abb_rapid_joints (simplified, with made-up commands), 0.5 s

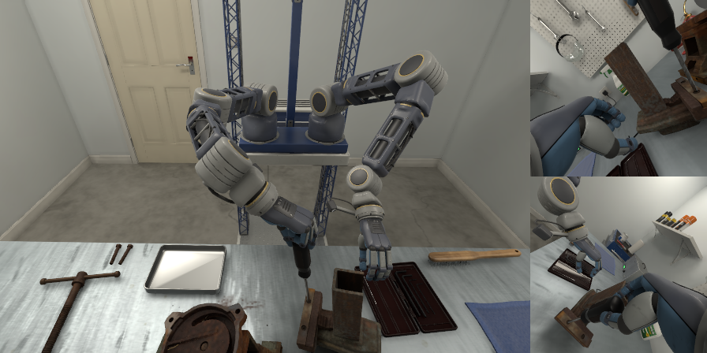R joints 25 76 79 47 -31 65 -60, 869 -33 255, 2 19 -98, 29 94 19, 14, tips 14 21 104, 13 58 105, 5 38 53, -9 36 47. L joints 36 60 47 107 18 -42 -45, 838 134 131, 42 -7 -90, -90 -9 -42, 30, tips 13 -18 105, 18 -61 105, 3 -60 105, -10 -61 102. Torso joints 674. Camera 1237 -97 667, -82 -1 -57, -2 100 0
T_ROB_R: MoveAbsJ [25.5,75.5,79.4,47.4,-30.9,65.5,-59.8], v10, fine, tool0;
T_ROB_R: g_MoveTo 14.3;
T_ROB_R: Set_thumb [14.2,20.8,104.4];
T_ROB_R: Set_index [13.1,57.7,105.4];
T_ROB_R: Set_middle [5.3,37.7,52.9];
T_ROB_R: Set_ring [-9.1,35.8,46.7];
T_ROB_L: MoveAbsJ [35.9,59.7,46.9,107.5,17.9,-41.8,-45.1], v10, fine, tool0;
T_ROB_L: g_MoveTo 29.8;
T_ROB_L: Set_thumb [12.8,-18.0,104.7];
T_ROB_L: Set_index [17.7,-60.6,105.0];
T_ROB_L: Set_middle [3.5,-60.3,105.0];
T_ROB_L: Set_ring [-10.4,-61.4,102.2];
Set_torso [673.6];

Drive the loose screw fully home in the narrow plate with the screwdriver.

T_ROB_R: MoveAbsJ [29.1,57.3,58.2,74.8,-35.8,29.5,-4.2], v300, fine, tool0;
T_ROB_R: g_MoveTo 0.0;
T_ROB_R: Set_thumb [17.8,54.5,89.9];
T_ROB_R: Set_index [18.5,24.6,89.6];
T_ROB_R: Set_middle [5.3,37.8,52.9];
T_ROB_R: Set_ring [-9.1,35.9,46.6];
T_ROB_L: MoveAbsJ [35.9,59.7,46.9,107.4,17.9,-41.8,-45.1], v10, fine, tool0;
T_ROB_L: g_MoveTo 30.3;
T_ROB_L: Set_thumb [12.8,-17.6,103.9];
T_ROB_L: Set_index [17.6,-61.4,105.3];
T_ROB_L: Set_middle [3.5,-60.5,105.0];
T_ROB_L: Set_ring [-10.5,-61.6,102.2];
